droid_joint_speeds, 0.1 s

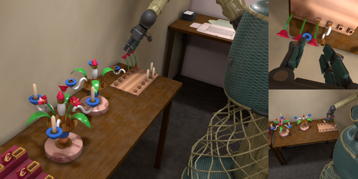R joints 136 48 29 123 -107 -56 -80, 694 -333 187, 39 -19 -90, 46 89 1, 46. Torso joints 664. Base. Camera 726 1263 885, -4 -85 -53, -100 0 8

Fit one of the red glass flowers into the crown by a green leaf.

[-0.11, -0.05, -0.05, -0.06, -0.14, 0.06, 0.08, 0.62, 0.000, 0.000, 0.000, 0.00]
